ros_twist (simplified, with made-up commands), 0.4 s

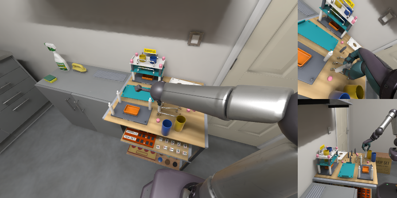R 449 237 1007, 4 0 -100, 100 -1 4, 11, tips 14 32 124, 24 56 125, 6 58 125, -10 43 56, -22 42 51. Base. Camera 17 177 1517, 64 19 -75, 28 -96 0

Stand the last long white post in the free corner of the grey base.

twist: {linear: {x: -0.111, y: 0.120, z: -0.042}, angular: {x: 0.00, y: -0.03, z: 0.00}}
gripper: {position: 0.000}
thumb: {thumb_x: 0.002, thumb_y: 0.015, thumb_z: -0.010}
index: {index_x: -0.001, index_y: -0.007, index_z: -0.005}
middle: {middle_x: -0.001, middle_y: -0.007, middle_z: -0.005}
ring: {ring_x: 0.000, ring_y: 0.000, ring_z: 0.000}
little: {little_x: 0.000, little_y: 0.000, little_z: 0.000}
cmd_vel: {linear: {x: 0.000, y: 0.000}, angular: {z: 0.000}}
